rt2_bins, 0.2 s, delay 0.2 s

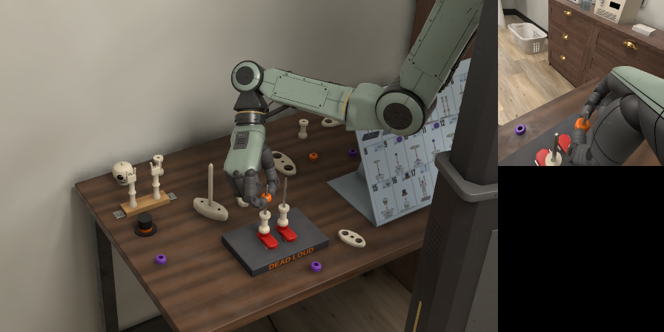R 221 324 126, -29 -28 -91, -71 70 1, 8, tips 23 36 129, 24 73 130, 8 53 81, -13 50 73. Base. Camera -1049 776 1216, 76 -25 -60, -28 -96 3

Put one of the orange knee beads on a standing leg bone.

0 128 128 120 128 128 128 255 128 129 128 128 128 128 128 128 128 128 128 127 128 128 128
